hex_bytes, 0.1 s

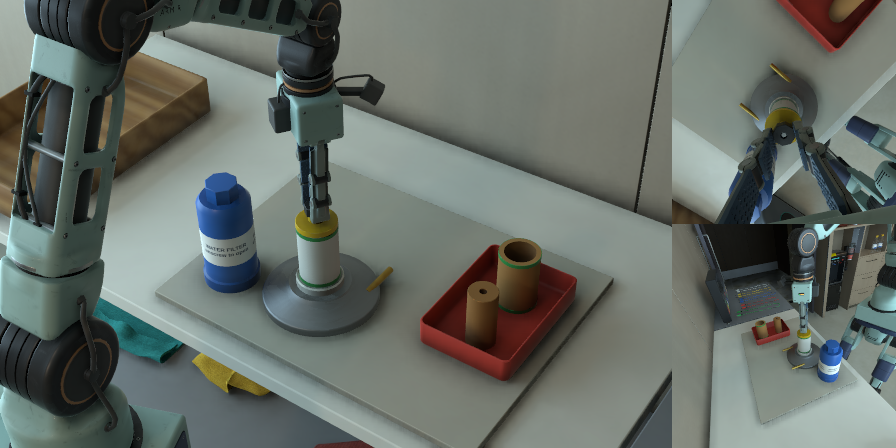R -64 927 1189, -1 100 0, 32 0 -95, 29. Base. Camera 1116, -2 63 77, 100 4 0

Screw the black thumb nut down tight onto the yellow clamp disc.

800800800804800AC2FFF800800800
